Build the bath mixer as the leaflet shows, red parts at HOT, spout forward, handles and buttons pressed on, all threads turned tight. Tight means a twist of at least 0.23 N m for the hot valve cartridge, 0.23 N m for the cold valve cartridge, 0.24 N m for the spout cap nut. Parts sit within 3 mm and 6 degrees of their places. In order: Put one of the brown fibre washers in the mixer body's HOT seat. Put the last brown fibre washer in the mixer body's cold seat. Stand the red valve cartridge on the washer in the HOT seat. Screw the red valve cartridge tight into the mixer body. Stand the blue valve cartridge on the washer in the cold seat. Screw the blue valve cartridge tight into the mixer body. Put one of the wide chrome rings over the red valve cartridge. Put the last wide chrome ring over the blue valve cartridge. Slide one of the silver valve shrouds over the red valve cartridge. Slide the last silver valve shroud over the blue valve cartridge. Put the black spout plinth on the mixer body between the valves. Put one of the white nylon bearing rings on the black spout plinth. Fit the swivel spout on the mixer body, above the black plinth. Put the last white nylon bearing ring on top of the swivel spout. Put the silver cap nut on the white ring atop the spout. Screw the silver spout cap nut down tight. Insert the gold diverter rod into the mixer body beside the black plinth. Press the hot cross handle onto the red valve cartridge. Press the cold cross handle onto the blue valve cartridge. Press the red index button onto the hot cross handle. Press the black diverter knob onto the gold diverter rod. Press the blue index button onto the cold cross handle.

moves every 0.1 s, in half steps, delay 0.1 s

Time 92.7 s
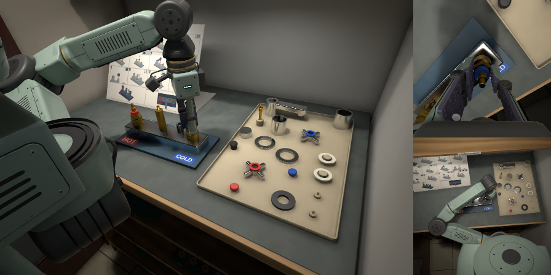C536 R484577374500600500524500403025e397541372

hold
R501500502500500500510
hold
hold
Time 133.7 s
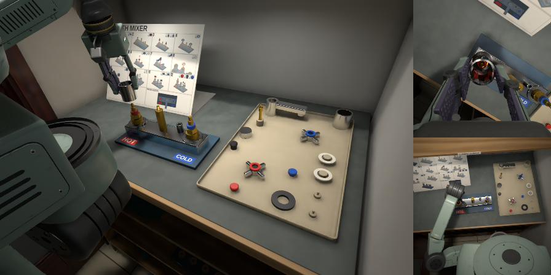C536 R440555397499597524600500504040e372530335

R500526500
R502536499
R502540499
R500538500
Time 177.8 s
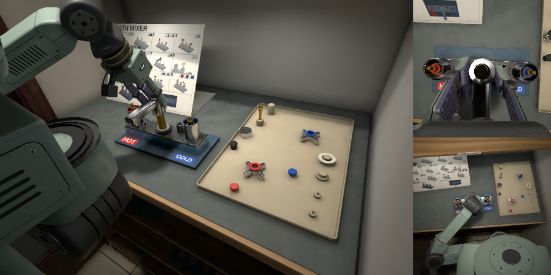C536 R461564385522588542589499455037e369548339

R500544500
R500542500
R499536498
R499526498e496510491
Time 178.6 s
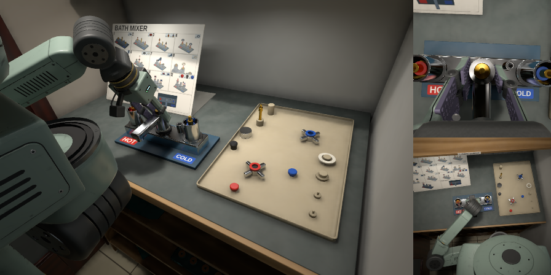C536 R461574385522588542589499455037e367554338

hold
R499502498500500500510
R499502498500500500508
hold
hold
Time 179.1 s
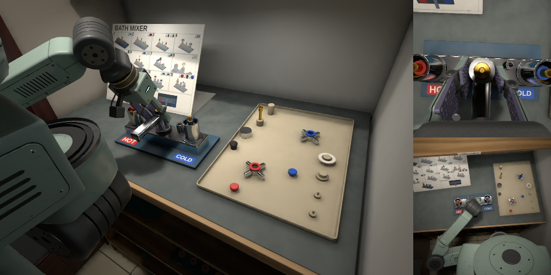C536 R461574384522588542589499455045e367554337

R500492500
R500478500
R503460500498498501500
R506444498498496501500
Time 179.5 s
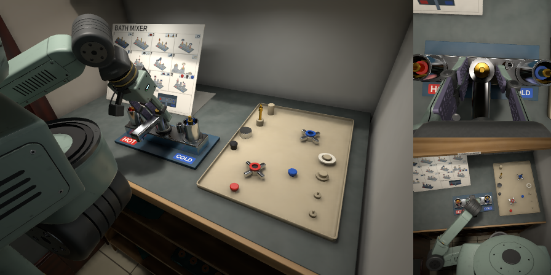C536 R461571385522588542590499455045e368551338

R514444495497494502500
R524454492495492504500
R542470490492490503500
R560484484492488503500
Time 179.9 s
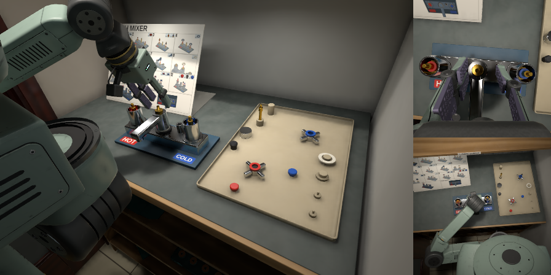C536 R465561383518590540592500460045e373538344

R578498478491486504500
R593506475490484503500e583426568
R601510472490484503500e603458596
R601512472487484502500e613474596
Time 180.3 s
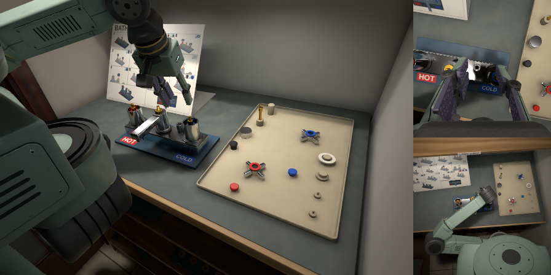C536 R482560379511593535596500470045e391524359

R602518471487484502500e622480587
R601524469488482501500e620484571
R598530472488482501500e618500565
R598534472488482501500e621510558
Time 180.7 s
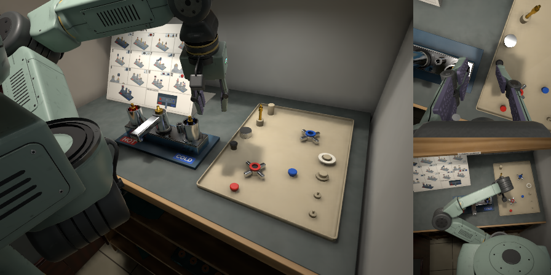C536 R504564372505596527599500483045e417520375

R596536473487484499500e613512544
R599536473487484499500e615528543
R599536473487484499500e612528533
R596538473487482499500e604520519
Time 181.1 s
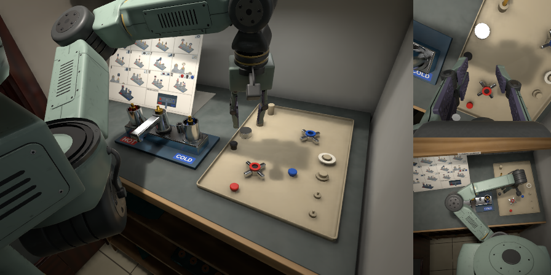C536 R525572366500598518600500496045e442524384

R598536472489482498500
R596534473488484497500
R595534474488484497500
R591534476488484497500
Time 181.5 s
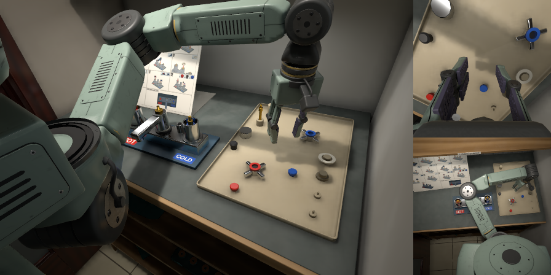C536 R545580360498600509600501509045e464527384

R582530478489486495500
R570526481492488496500
R554520486492490496500
R536516492495492496500
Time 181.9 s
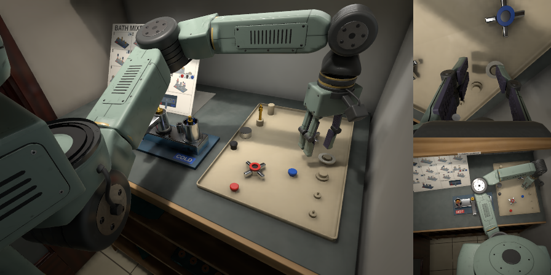C536 R562586355499600502598501519045e478531382

R520510498
R509504499
R502500499499500498500
R500500500
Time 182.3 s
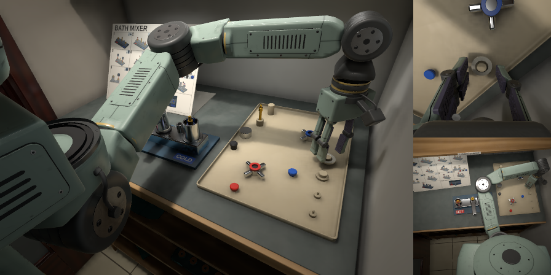C536 R566588354500600500598500521045e480533382

hold
R498504501
R498508501
R500514500
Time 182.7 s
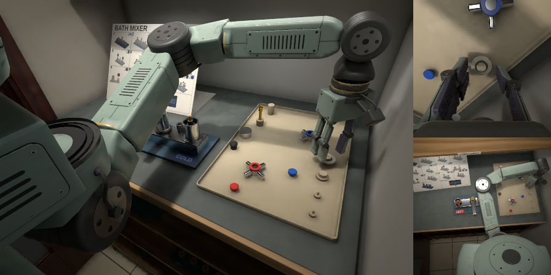C536 R565588354501600500598499521045e479533382

R500518500
R500516500
R498508501
R500504500
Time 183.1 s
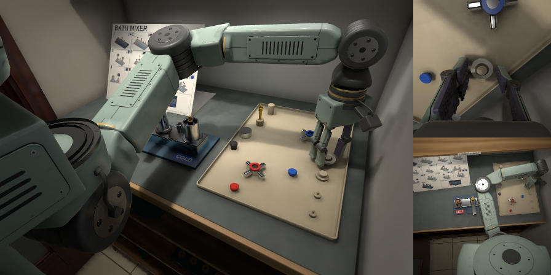C536 R565591354500600500598500521045e479534383

hold
hold
R500498500500500500487
hold
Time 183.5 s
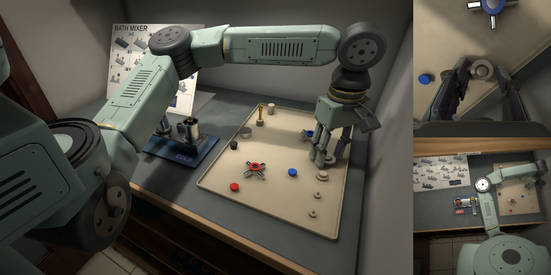C536 R565592354501600500598499521045e479534383

R500500500
hold
hold
hold
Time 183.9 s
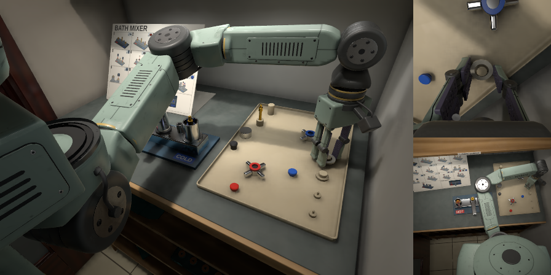C536 R565591354501600500598499521036e479534383

hold
hold
R498486501
R494470502500502500500
R482462506500506500500
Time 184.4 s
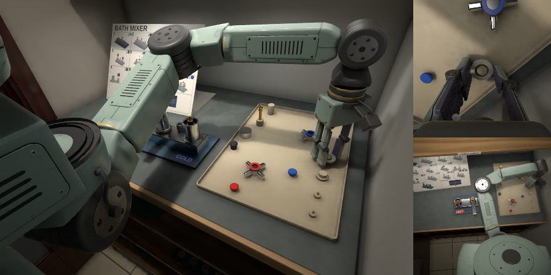C536 R565588355501600500598499521035e479533383

R465464510500508500500
R446466517500510500500
R423468523501512502500
R407468528500512503500
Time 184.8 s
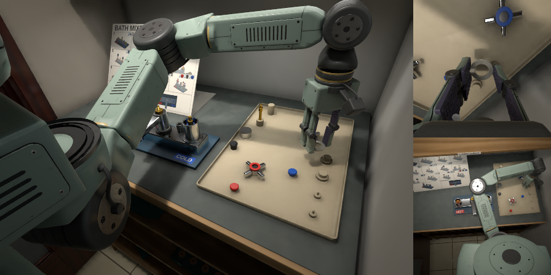C536 R554581358501600501599499514035e468530385

R401468530498512501500
R397466532498514501500
R399468531500514503500
R399466531500514503500
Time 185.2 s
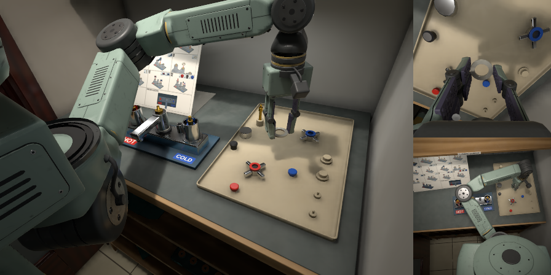C536 R533574365501600500600499504035e446530386

R397466532500514503500
R400466532500514503500
R399468531498514501500e401496472
R399468531498514501500e398484460
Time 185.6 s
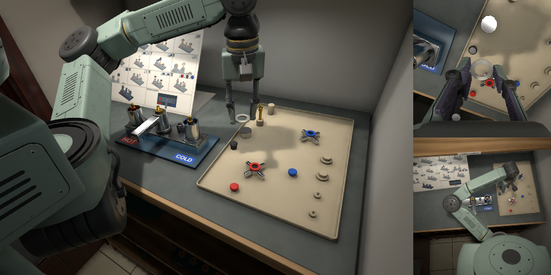C536 R511567371501600500600499494035e425531383

R396466530500514503500e404492458
R397470532500514503500e404488448
R396474533500514500500e404482436
R397476532500514500500e411488434
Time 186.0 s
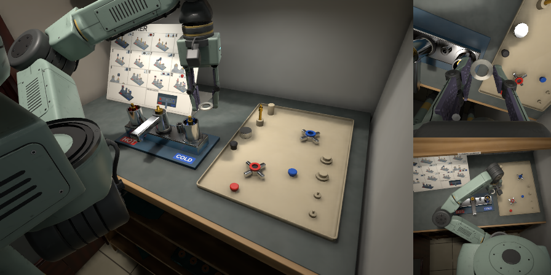C536 R489560378501600500599499483035e403528372

R397478532500514503500e421492434
R409484528500512503500e436492438
R421488524501510502500e447488440
R437494518501510502500e458488449
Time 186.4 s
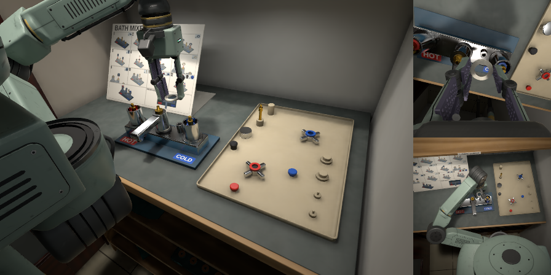C536 R469557384501600500597499474035e388527358

R453504514498508501500e471500467
R473514510498506501500
R485520506
R494514502
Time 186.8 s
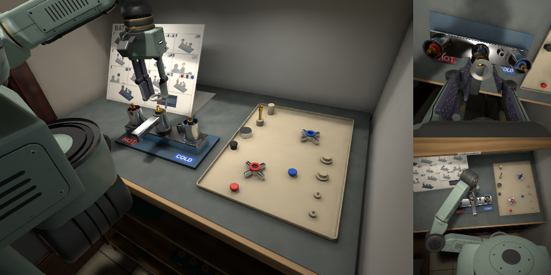C536 R462559386500600499595500470035e384528354

hold
hold
hold
R500508500
R500516500
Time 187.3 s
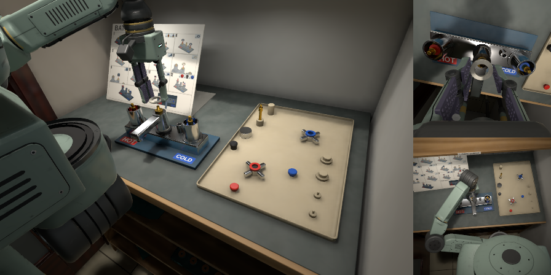C536 R462560386500600499595500470035e383529354

R501524502
R501528502
R500524500
R499514498
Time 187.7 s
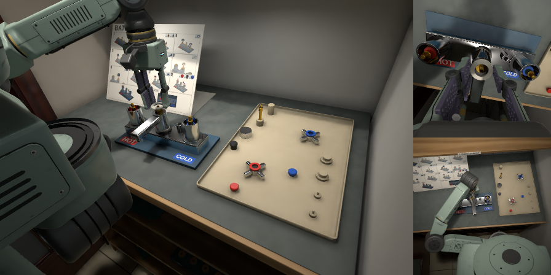C536 R462565386500600499595500470035e383532354

R500508500
R500506500
R500508500
R500510500
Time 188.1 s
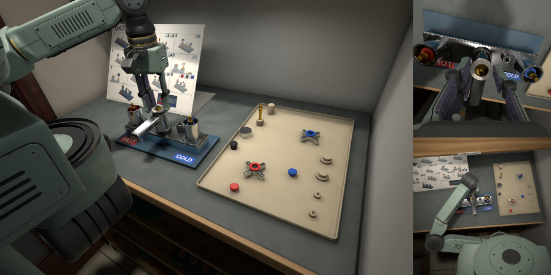C536 R462567386500600499595500470035e382533355

R500510500
hold
R500502500
hold
hold
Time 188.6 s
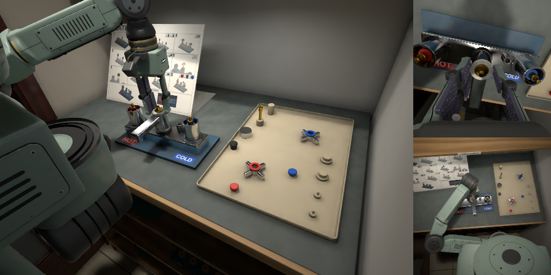C536 R462568386500600499595500470035e382534355

R500502500500502500510
R500502500500502500508
hold
hold
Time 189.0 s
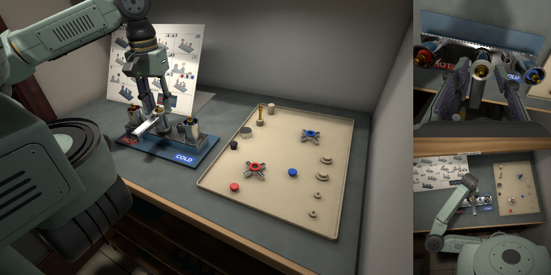C536 R462568386500600499595499469044e382534355

R502492499500496500500
R504478499500492500500e506476495
R513468501500486500500
R526466501500482500500
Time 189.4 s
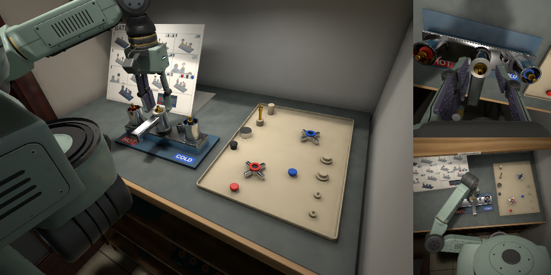C536 R463565386500600499597500475044e383530354

R547474501500476500500
R567488501500470500500e548476539
R583504499500466500500e560486553
R592518501502464499500e565482549
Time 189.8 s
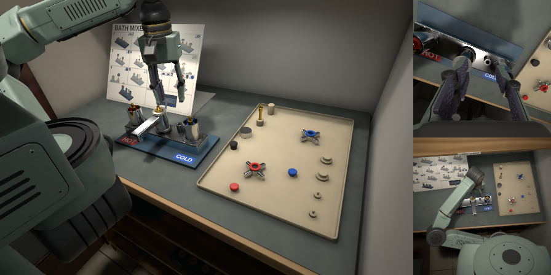C536 R477562386500600499600500495044e393524362

R593524499502464499500e569490551
R593528499502464499500e574500555
R592538501500462500500e571504550
R587548501500462500500e572520552
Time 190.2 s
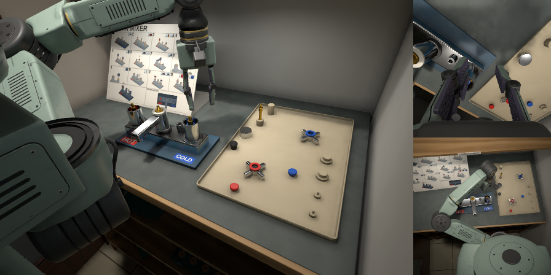C536 R496568386500600500597501523044e409523372

R580554502502464499500e564524545
R579558500500462497500e565520539
R572552500500466497500e561530537
R562546500502470499500e555532532
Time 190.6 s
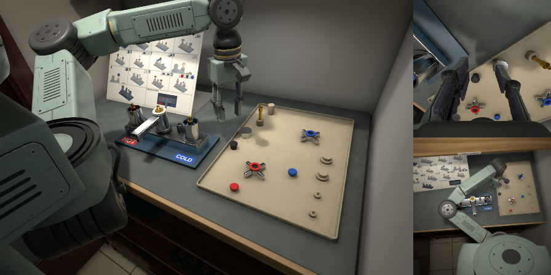C536 R513579386500600500588500547044e423528381

R548538502502476499500e542522521
R533524501502484499500
R519514499502492499500
hold
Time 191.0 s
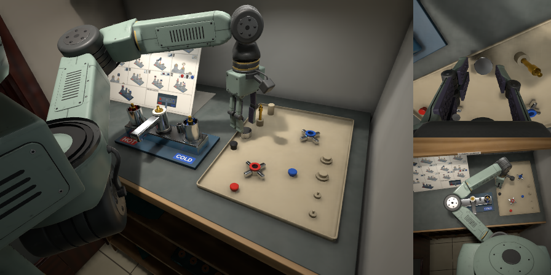C536 R521585386500600500581500558044e431531385

R500500500499500498500
hold
hold
hold
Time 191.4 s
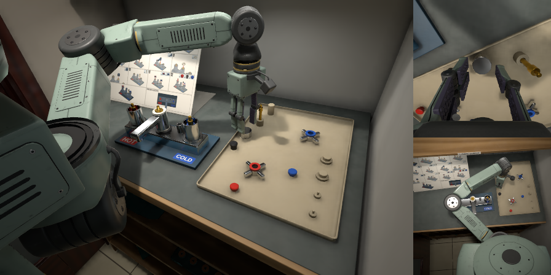C536 R521585386501600500581500558044e430531385

R500508500
R500516500500498500500
R500524500
R500524500
R500518500
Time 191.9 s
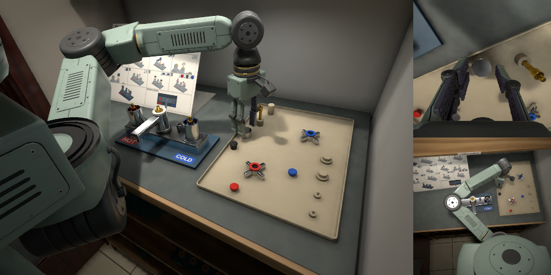C536 R521589386500600500581500559044e430533385

hold
R500502500
R500500500500500500482
hold
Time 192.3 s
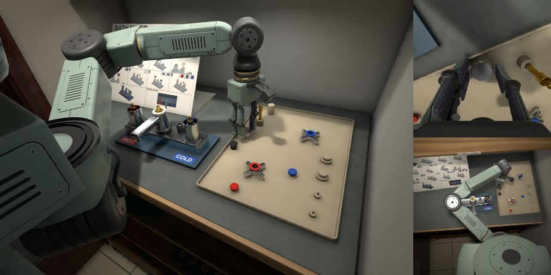C536 R521591386501600500581500559043e430533385

hold
hold
hold
hold
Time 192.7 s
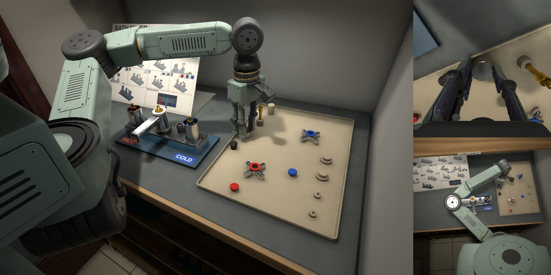C536 R521591386500600500581500559034e430533385

hold
hold
hold
hold
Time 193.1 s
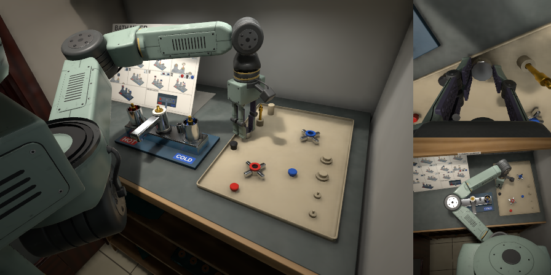C536 R521591386500600500581500559034e430533385

R497486500500496500500
R492470499500490500500
R477456499500482500500
R458450500500478500500
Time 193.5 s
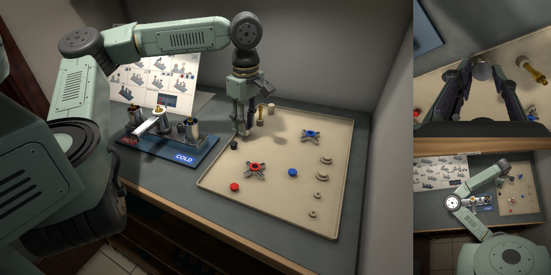C536 R519585386501600500576500565034e428530384

R437446501500472500500
R421444500500468500500
R413442499500464503500
R408440499500462503500
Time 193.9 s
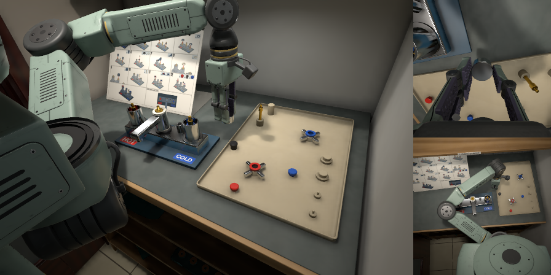C536 R503573386501600501559499580034e414524376

R407444501498462501500
R402448501498462501500e424500449
R401452500498462501500e428518455
R401454500498464501500e432512450
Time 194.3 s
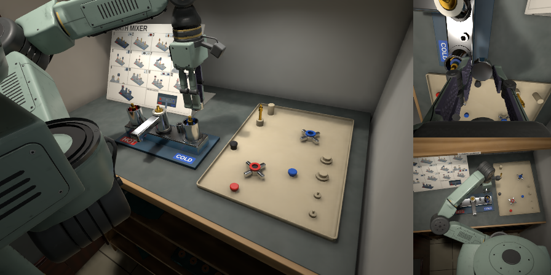C536 R483562386501600500535499594034e398524365

R410458501500468503500e441500446
R423466499500472503500
R438478500500474503500
R451490501500478500500
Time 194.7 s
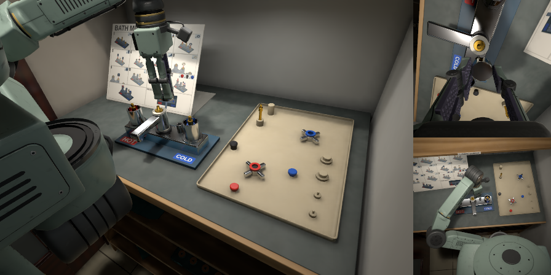C536 R466555386500600500514500599034e387523354

R471504501500484500500
R483516500500488500500
R493514500
R497506500500498500500
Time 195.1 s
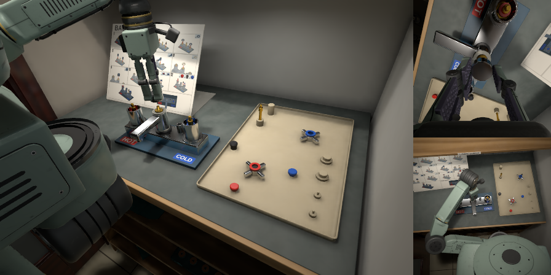C536 R462557386500600500505500600034e384525351

hold
hold
R501508502
R501516502
R500516500
